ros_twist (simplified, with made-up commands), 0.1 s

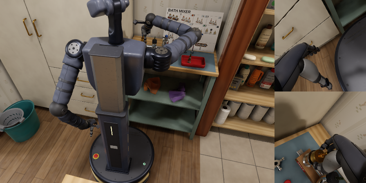R 572 -79 972, -1 1 -100, 94 33 -1, 22, tips 14 21 124, 15 71 125, 6 46 64, -10 43 56, -22 41 51. L 69 242 408, 0 0 -100, -100 0 0, 96, tips 15 12 123, 21 -106 124, 4 -106 125, -13 -107 122, -28 -104 102. Base. Camera -770 -228 1673, 72 10 -68, 16 -99 1

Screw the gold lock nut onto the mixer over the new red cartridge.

right_twist: {linear: {x: 0.003, y: 0.003, z: 0.000}, angular: {x: 0.00, y: -0.02, z: -1.14}}
right_gripper: {position: 0.006}
right_thumb: {thumb_x: 0.000, thumb_y: 0.000, thumb_z: 0.000}
right_index: {index_x: 0.000, index_y: 0.000, index_z: 0.000}
right_middle: {middle_x: 0.000, middle_y: 0.000, middle_z: 0.000}
right_ring: {ring_x: 0.000, ring_y: 0.000, ring_z: 0.000}
right_little: {little_x: 0.000, little_y: 0.000, little_z: 0.000}
left_twist: {linear: {x: 0.000, y: 0.000, z: 0.000}, angular: {x: 0.00, y: 0.00, z: 0.00}}
left_gripper: {position: 0.096}
left_thumb: {thumb_x: 0.000, thumb_y: 0.000, thumb_z: 0.000}
left_index: {index_x: 0.000, index_y: 0.000, index_z: 0.000}
left_middle: {middle_x: 0.000, middle_y: 0.000, middle_z: 0.000}
left_ring: {ring_x: 0.000, ring_y: 0.000, ring_z: 0.000}
left_little: {little_x: 0.000, little_y: 0.000, little_z: 0.000}
cmd_vel: {linear: {x: 0.000, y: 0.000}, angular: {z: 0.00}}
